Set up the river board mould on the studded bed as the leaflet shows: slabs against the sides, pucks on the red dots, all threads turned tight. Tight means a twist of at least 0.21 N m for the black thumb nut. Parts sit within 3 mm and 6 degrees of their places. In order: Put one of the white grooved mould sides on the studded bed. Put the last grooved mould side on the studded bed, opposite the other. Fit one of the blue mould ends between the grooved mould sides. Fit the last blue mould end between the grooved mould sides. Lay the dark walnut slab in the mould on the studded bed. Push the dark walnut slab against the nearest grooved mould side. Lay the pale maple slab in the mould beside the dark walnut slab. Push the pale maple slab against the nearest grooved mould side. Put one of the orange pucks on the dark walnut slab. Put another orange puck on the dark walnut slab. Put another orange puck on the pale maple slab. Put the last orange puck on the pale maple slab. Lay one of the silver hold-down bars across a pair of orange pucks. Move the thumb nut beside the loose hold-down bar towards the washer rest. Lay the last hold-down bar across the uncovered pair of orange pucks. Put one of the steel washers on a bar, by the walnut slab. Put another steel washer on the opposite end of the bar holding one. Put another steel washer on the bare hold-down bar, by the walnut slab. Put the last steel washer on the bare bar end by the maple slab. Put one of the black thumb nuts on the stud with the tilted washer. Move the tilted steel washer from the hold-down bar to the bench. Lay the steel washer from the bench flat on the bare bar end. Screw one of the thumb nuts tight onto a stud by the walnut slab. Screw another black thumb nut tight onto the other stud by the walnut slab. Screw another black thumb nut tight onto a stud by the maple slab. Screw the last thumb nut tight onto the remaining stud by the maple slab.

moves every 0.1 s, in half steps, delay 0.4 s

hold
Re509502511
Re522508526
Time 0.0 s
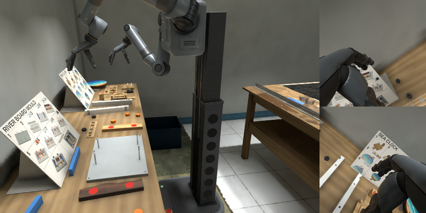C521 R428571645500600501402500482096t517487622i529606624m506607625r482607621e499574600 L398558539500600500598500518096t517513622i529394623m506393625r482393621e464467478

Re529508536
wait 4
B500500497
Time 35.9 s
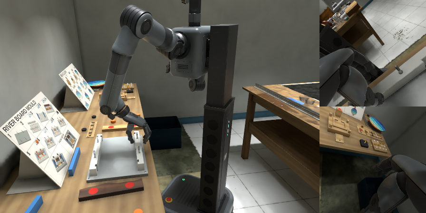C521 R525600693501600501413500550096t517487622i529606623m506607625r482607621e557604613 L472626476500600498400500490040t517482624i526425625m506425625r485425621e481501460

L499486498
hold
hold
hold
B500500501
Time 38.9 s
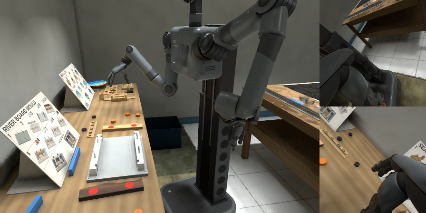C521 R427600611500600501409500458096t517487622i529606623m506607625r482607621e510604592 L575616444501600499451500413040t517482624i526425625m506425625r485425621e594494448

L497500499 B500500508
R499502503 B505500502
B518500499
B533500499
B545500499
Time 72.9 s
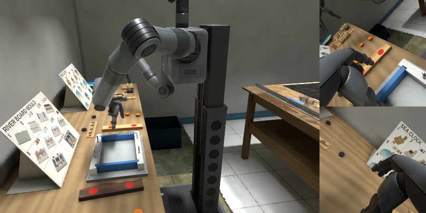C521 R430600627500600501401500485096t517487622i529606623m506607625r482607621e504605586 L445616499500600500491500400071t517513622i529395624m506456575r487460567e485516423

L508500389500488500500t500496500i500501500
L508500382500486500500i500503500
L510500381500486500500t500497500i500501500
L507500380500484500500
L507500380499484498500
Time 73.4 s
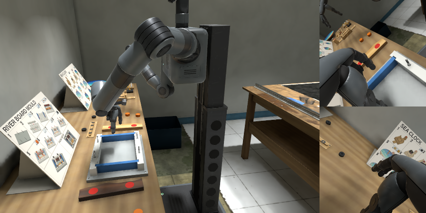C521 R430600627500600501401500485096t517487622i529606623m506607625r482607621e504605586 L446616479500600500498500400052t517501623i528409625m506456575r487460567e499515416

L509500379499484498500
L508502377499484498500
L508504377500486500500
L507516387500488500500
L505536403497488499500
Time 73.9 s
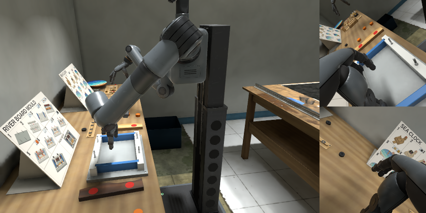C521 R430600627500600501401500485096t517487622i529606623m506607625r482607621e504605586 L449616446500600500513501401048t517498624i528410625m506456575r487460567e516515413

L503552431497492499500
L503562465
L499562488
L500550500
L501532502
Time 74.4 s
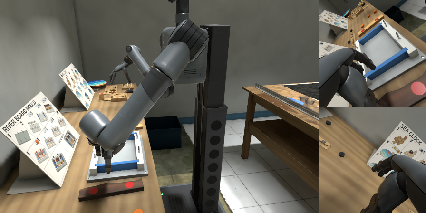C521 R430600627500600501401500485096t517487622i529606623m506607625r482607621e504605586 L451623418500600500524500403048t517498624i528410625m506456575r487460567e516519412

hold
hold
L498498501500498500500
hold
L500500500500500500500
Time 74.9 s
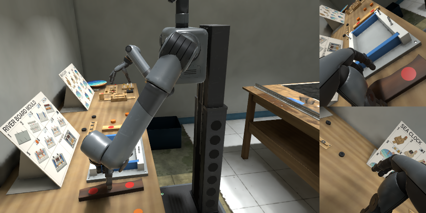C521 R430600627500600501401500485096t517487622i529606623m506607625r482607621e504605586 L452634416500600500524500403048t517498624i528410625m506456575r487460567e511525412

L501514502
L499538503e476518504
L498552504
L497550502
L499534503
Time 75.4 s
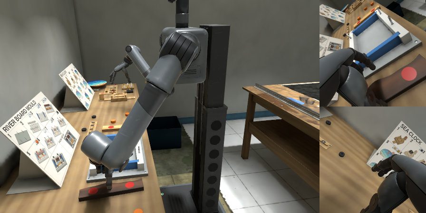C521 R430600627500600501401500485096t517487622i529606623m506607625r482607621e504605586 L452635416500600500525500403048t517498624i528410625m506456575r487460567e511525412

L501514502
hold
hold
hold
Lt499495500i499506500
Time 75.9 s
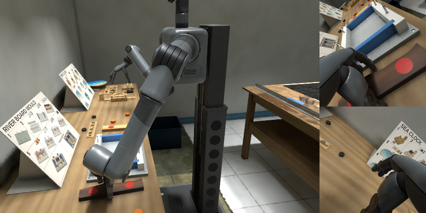C521 R430600627500600501401500485096t517487622i529606623m506607625r482607621e504605586 L451645417500600500524500403048t517498624i528410625m506456575r487460567e506532413

hold
Lt500495500i500506500
Lt500496500i499506500
Lt500496500i499505500
Li499505500
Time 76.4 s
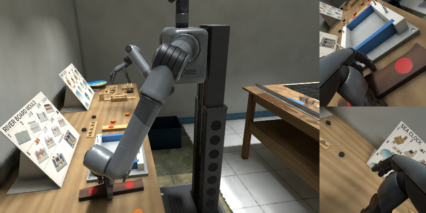C521 R430600627500600501401500485096t517487622i529606623m506607625r482607621e504605586 L451645417500600500524500403043t517495624i527415625m506456575r487460567e506531413

Lt500497500i499505500
Lt500497500i499505500
Lt500497500i500499500
Lt500494500i499507499m500500499
Lt501478497i498522495m500500497r500500497
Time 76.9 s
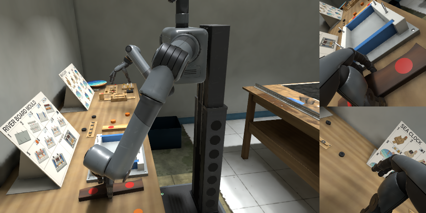C521 R430600627500600501401500485096t517487622i529606623m506607625r482607621e504605586 L451645417500600500524500403034t517490624i526422625m506456575r487460567e506531413

Lt503464492i497536488
L500486500t504460489i497538485m500500497r500500497
L500460500t506457487i496539484m500500497r500500497
L499428503t509457487m500500497r500500497
L502404506i497540483m500500497r500500497
L498398518500512500500m500500497r500500497
